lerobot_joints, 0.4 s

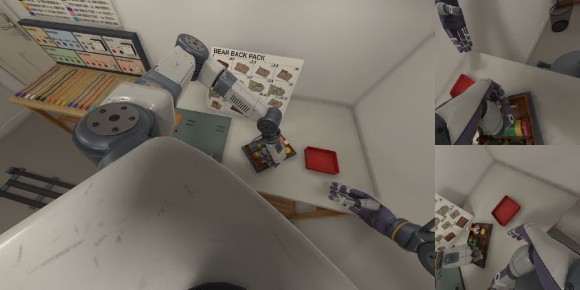R joints 46 69 -69 120 -98 35 -92, 444 -135 146, -18 89 -41, 79 -11 -60, 96, tips 15 -12 123, 21 106 124, 4 106 125, -13 107 122, -28 104 102. L joints 79 41 -111 109 79 -42 -18, 428 94 33, 0 19 -98, -7 98 19, 0, tips 17 -38 105, 20 -53 107, 7 -44 68, -10 -41 59, -21 -40 54. Torso joints 756. Base. Head 47 60. Camera 95 48 630, 33 36 -87, 74 -68 0
{"right_j1.pos": 45.8, "right_j2.pos": 68.8, "right_j3.pos": -69.2, "right_j4.pos": 120.4, "right_j5.pos": -98.4, "right_j6.pos": 34.9, "right_j7.pos": -92.3, "right_grip.pos": 100, "right_thumb_x.pos": 15.0, "right_thumb_y.pos": -12.1, "right_thumb_z.pos": 123.1, "right_index_x.pos": 21.1, "right_index_y.pos": 105.7, "right_index_z.pos": 124.2, "right_middle_x.pos": 4.0, "right_middle_y.pos": 106.4, "right_middle_z.pos": 125.3, "right_ring_x.pos": -12.5, "right_ring_y.pos": 106.7, "right_ring_z.pos": 121.6, "right_little_x.pos": -28.1, "right_little_y.pos": 104.4, "right_little_z.pos": 102.2, "left_j1.pos": 78.7, "left_j2.pos": 40.8, "left_j3.pos": -110.6, "left_j4.pos": 108.6, "left_j5.pos": 79.3, "left_j6.pos": -41.7, "left_j7.pos": -17.8, "left_grip.pos": 0, "left_thumb_x.pos": 17.3, "left_thumb_y.pos": -38.2, "left_thumb_z.pos": 105.5, "left_index_x.pos": 19.8, "left_index_y.pos": -53.0, "left_index_z.pos": 106.7, "left_middle_x.pos": 6.7, "left_middle_y.pos": -43.8, "left_middle_z.pos": 67.6, "left_ring_x.pos": -10.2, "left_ring_y.pos": -41.0, "left_ring_z.pos": 59.4, "left_little_x.pos": -21.3, "left_little_y.pos": -40.0, "left_little_z.pos": 53.9, "t1.pos": 756.2, "forward.pos": 0.0, "left.pos": 0.0, "turn_left.pos": 0.0, "pan.pos": 47.3, "tilt.pos": 60.5}

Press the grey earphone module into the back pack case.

{"right_j1.pos": 45.8, "right_j2.pos": 68.7, "right_j3.pos": -69.3, "right_j4.pos": 120.3, "right_j5.pos": -98.3, "right_j6.pos": 34.9, "right_j7.pos": -92.4, "right_grip.pos": 100, "right_thumb_x.pos": 14.9, "right_thumb_y.pos": -12.0, "right_thumb_z.pos": 123.1, "right_index_x.pos": 21.1, "right_index_y.pos": 105.6, "right_index_z.pos": 124.3, "right_middle_x.pos": 3.9, "right_middle_y.pos": 106.3, "right_middle_z.pos": 125.3, "right_ring_x.pos": -12.6, "right_ring_y.pos": 106.7, "right_ring_z.pos": 121.6, "right_little_x.pos": -28.1, "right_little_y.pos": 104.3, "right_little_z.pos": 102.2, "left_j1.pos": 83.3, "left_j2.pos": 42.6, "left_j3.pos": -108.1, "left_j4.pos": 112.6, "left_j5.pos": 83.3, "left_j6.pos": -46.1, "left_j7.pos": -17.1, "left_grip.pos": 11, "left_thumb_x.pos": 17.2, "left_thumb_y.pos": -28.9, "left_thumb_z.pos": 106.3, "left_index_x.pos": 18.0, "left_index_y.pos": -64.4, "left_index_z.pos": 107.5, "left_middle_x.pos": 5.7, "left_middle_y.pos": -43.9, "left_middle_z.pos": 74.6, "left_ring_x.pos": -10.2, "left_ring_y.pos": -40.4, "left_ring_z.pos": 65.7, "left_little_x.pos": -21.3, "left_little_y.pos": -39.5, "left_little_z.pos": 58.1, "t1.pos": 756.3, "forward.pos": 0.0, "left.pos": 0.0, "turn_left.pos": 0.0, "pan.pos": 47.3, "tilt.pos": 60.5}
